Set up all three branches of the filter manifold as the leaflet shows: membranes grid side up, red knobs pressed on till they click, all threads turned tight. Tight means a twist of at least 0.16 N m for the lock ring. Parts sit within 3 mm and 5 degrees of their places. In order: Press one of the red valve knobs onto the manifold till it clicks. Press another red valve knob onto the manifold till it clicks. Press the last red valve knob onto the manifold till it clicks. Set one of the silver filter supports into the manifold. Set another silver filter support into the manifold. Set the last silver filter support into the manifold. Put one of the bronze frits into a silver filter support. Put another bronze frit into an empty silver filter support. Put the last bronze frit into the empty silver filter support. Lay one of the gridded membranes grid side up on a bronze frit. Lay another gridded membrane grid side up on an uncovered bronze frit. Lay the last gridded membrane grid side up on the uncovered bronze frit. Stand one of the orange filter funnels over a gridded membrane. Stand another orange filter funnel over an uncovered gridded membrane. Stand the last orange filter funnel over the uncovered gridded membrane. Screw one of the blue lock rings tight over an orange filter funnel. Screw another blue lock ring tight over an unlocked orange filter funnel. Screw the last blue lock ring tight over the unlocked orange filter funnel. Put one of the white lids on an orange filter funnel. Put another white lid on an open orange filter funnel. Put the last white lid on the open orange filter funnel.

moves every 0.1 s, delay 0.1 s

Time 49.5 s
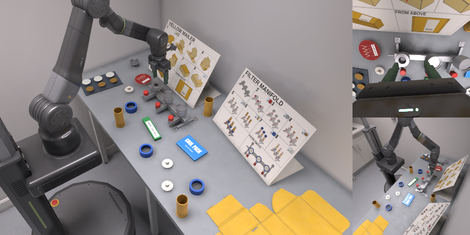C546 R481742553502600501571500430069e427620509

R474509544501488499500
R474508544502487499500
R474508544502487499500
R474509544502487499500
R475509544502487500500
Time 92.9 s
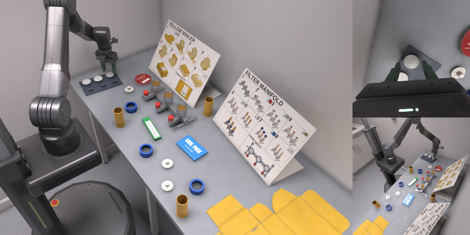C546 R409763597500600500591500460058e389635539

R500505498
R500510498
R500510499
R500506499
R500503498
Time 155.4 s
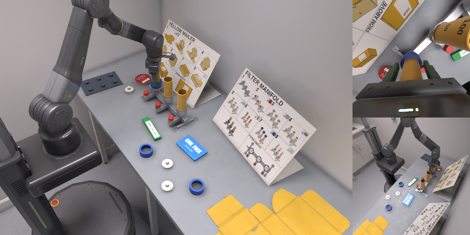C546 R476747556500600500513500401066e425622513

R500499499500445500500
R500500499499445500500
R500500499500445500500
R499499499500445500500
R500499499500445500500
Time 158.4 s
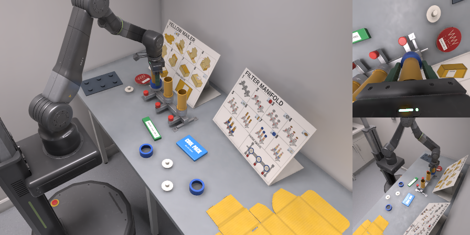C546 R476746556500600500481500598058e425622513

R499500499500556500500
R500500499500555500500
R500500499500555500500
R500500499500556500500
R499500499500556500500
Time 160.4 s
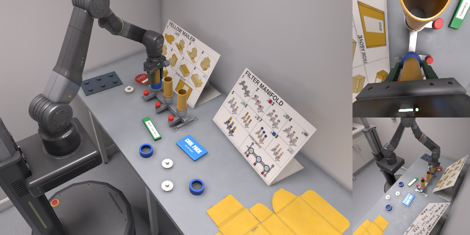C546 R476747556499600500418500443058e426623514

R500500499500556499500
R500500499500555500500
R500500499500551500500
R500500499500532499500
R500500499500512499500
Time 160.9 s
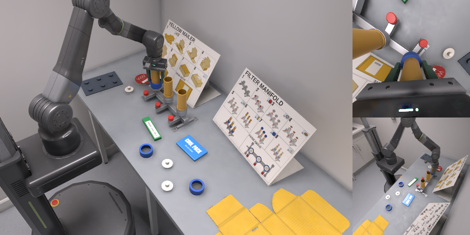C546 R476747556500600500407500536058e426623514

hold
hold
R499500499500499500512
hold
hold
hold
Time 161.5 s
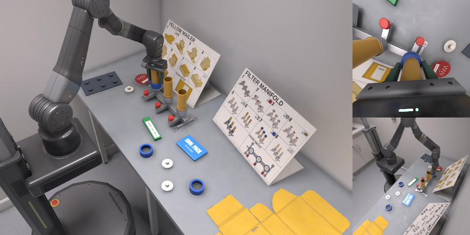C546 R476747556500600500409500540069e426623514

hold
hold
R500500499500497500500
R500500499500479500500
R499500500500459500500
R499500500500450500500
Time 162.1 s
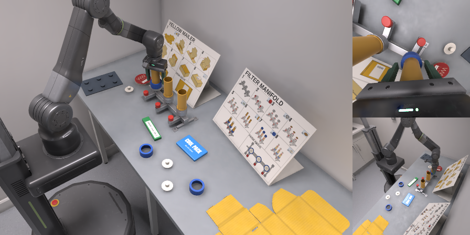C546 R476747556500600500404500528070e426623514

R500500499500449500500
R500499499500448500500
R499499499500448500500
R499499499500449500500
R500499499500449500500
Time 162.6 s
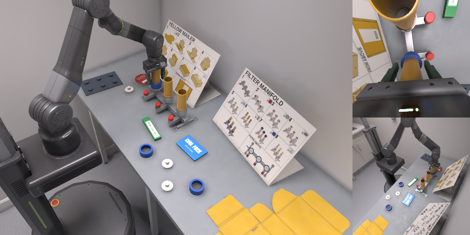C546 R476747556500600500422500437070e426623514

R500499499500449500500
R500499499500449500500
R499499499500448500500
R499499499500448500500
R500499499500449500500
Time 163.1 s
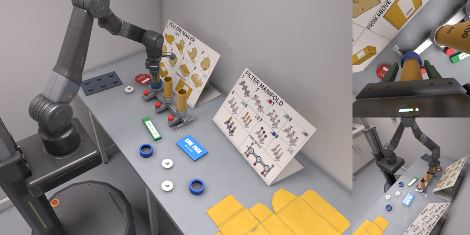C546 R476747556500600500518500402070e425623514

R500500499500449500500
R500500499500448500500
R499499499500448500500
R499499499500449500500
R499499499500449500500
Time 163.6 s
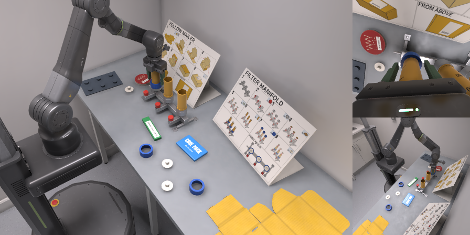C546 R476747556500600500592500460070e426623514

R500499499500449500500
R500499499500449500500
R500499499500448500500
R500499499500448500500
R499499499500449500500
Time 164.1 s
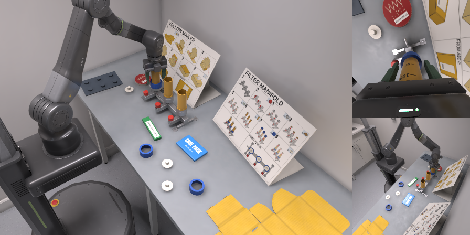C546 R476747556500600500590500544070e426623514

R499499499499453499500
R499498500496470493500
R498498500493489487500
R497498500492498484500
R497499500492500483500
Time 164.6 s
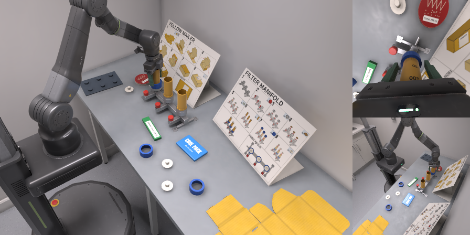C546 R476746556513599493544501590070e420622516

R498500501492501483500
R498501501492501483500
R499502499492500483500
R500503498493499484500
R502505498494500486500
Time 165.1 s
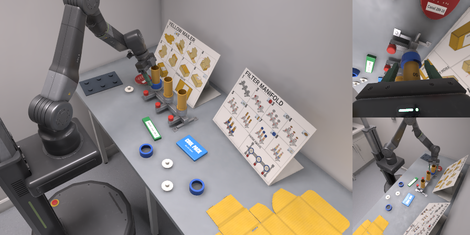C546 R475747556540589480544500590070e415624522

R504508498495500489500
R504507497497500494500
R504505496499500498500
hold
hold
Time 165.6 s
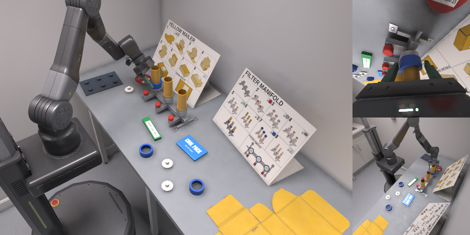C546 R477750556554580473544500590070e415629528

hold
R500500499500500500483
hold
hold
hold
R499499498
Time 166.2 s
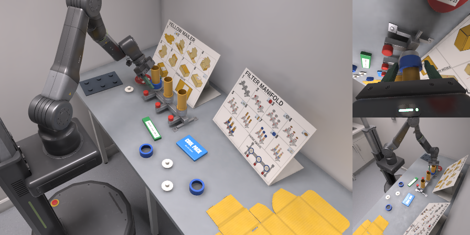C546 R477751556554580473544500590070e415630528

hold
hold
R500499499501500500493
R500499499501504500504
R500499499501512500500
R500499499501517500500
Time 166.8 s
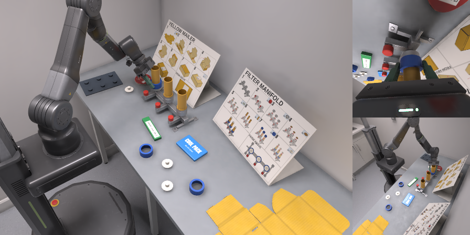C546 R477751555553580472546500589059e415630528

R500499499501518499500
R500499499500518499500
R500499499500519499500
R500499499501519499500
R500499499501518499500
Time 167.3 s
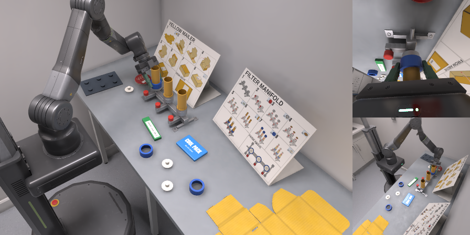C546 R477751555539580454576500565059e418636533

R500499499500518499500
R500499499501519499500
R500499499501519499500
R500499499501519499500
R500499499500519499500
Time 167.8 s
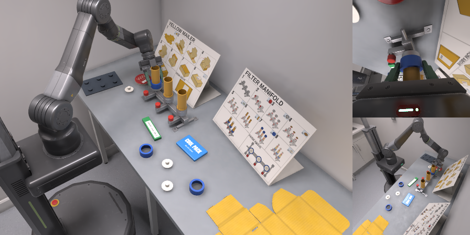C546 R476751555521580443594500535059e423642536

R500498499500519499500
R500499499501519499500
R499499498501520500500
R499499498500516500500
hold
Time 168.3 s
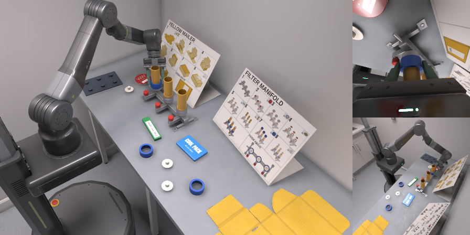C546 R476751555503580440600500506059e427646536

R500499497500504499500
hold
hold
R500499497500502500518
hold
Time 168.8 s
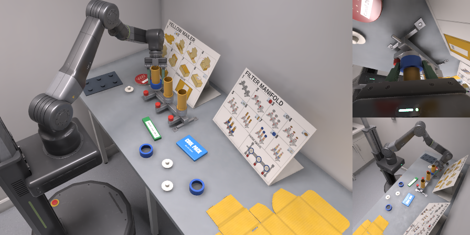C546 R476751555500580440600500500058e428647536

hold
hold
hold
hold
R499494499
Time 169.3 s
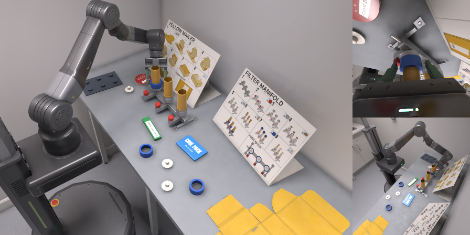C546 R476751555499580440600500498076e429647536

R499486499
R500474498501498500500
R501461498503494500500
R500451495505491500500
R500448490506490500500
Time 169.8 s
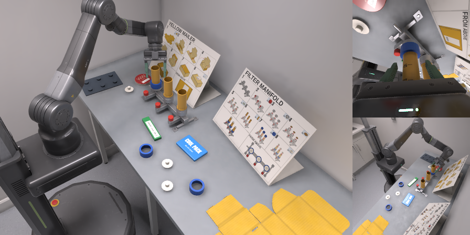C546 R476735554504582443600500506076e424635529

R500453483506489501500
R500460474507487501500
R499472464507486501500
R497488455508486502500
R497504452508485503500
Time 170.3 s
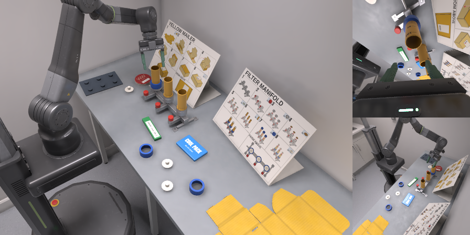C546 R476717541513588455596500528076e417618512

R497514452508485503500
R497520454507485503500
R496521456507484504500
R495521456507484505500
R495521456507485505500
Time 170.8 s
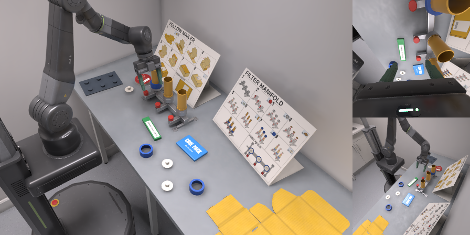C546 R475726516517595473584500555076e413607493

R496522455507485505500
R495522455507485505500
R495522454506485506500
R495521454505485506500
R494522454504486506500
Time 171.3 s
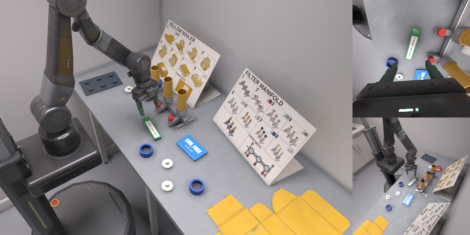C546 R472739491512599490565500576076e416604482

R494523455504486506500
R495525456504487505500
R495527457503489505500
R495527463502491505500
R496525473501493503500
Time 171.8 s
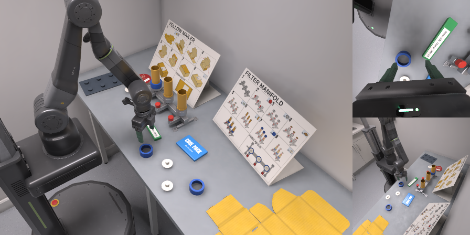C546 R470753467502600500546499589076e430608473

R498520483500495501500
R498513492
R499507498
hold
hold
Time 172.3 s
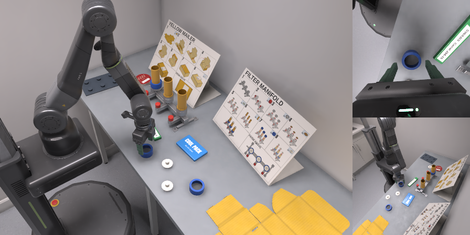C546 R469761461501600500541499591076e442614471

hold
hold
hold
R499500501
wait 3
R499505500
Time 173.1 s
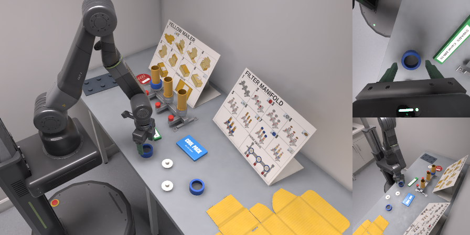C546 R469761461501600500541500591076e442614471

R498510500500500501500
R498511500
R499508500
R500504500
hold
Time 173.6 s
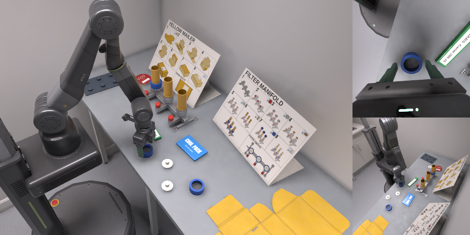C546 R469766461500600500541500591076e447617472

hold
hold
R499500500500500500480
hold
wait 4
R499495500500500499497
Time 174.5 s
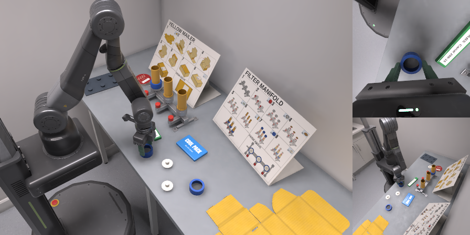C546 R469766461500600500541500591058e447618472

R499486501500499499500
R500474503500496500500
R501461505500492500500
R502453511500489500500
R504452518500487500500
